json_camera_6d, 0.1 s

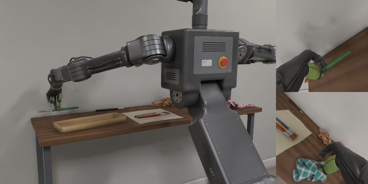R 356 0 1575, 0 99 15, -60 -12 79, 25, tips 15 27 124, 24 66 126, 7 67 125, -10 40 66, -21 39 60. L -451 90 1455, 2 99 16, 49 13 -86, 7, tips 15 -35 125, 24 -57 125, 6 -57 125, -10 -41 56, -22 -41 51. Base. Camera 376, 0 -99 -16
{"right": {"position": [0.356, 0.000, 1.575], "rotation": [-0.797, 0.093, -0.596, -0.603, -0.119, 0.788], "gripper": 0.025, "thumb": [0.015, 0.027, 0.124], "index": [0.024, 0.066, 0.126], "middle": [0.007, 0.067, 0.125], "ring": [-0.010, 0.040, 0.066], "little": [-0.021, 0.039, 0.060]}, "left": {"position": [-0.451, 0.090, 1.455], "rotation": [0.869, -0.094, 0.485, 0.494, 0.131, -0.860], "gripper": 0.007, "thumb": [0.015, -0.035, 0.125], "index": [0.024, -0.057, 0.125], "middle": [0.006, -0.057, 0.125], "ring": [-0.010, -0.041, 0.056], "little": [-0.022, -0.041, 0.051]}, "base": [0.000, 0.000, 0.000]}

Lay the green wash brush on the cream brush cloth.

{"right": {"position": [0.356, 0.000, 1.575], "rotation": [-0.798, 0.092, -0.596, -0.603, -0.119, 0.789], "gripper": 0.025, "thumb": [0.015, 0.027, 0.124], "index": [0.024, 0.066, 0.126], "middle": [0.007, 0.068, 0.125], "ring": [-0.010, 0.041, 0.066], "little": [-0.021, 0.039, 0.060]}, "left": {"position": [-0.422, 0.074, 1.457], "rotation": [0.870, -0.092, 0.484, 0.493, 0.125, -0.861], "gripper": 0.000, "thumb": [0.017, -0.051, 0.120], "index": [0.022, -0.052, 0.123], "middle": [0.005, -0.050, 0.122], "ring": [-0.011, -0.042, 0.056], "little": [-0.021, -0.041, 0.051]}, "base": [0.000, 0.000, 0.000]}
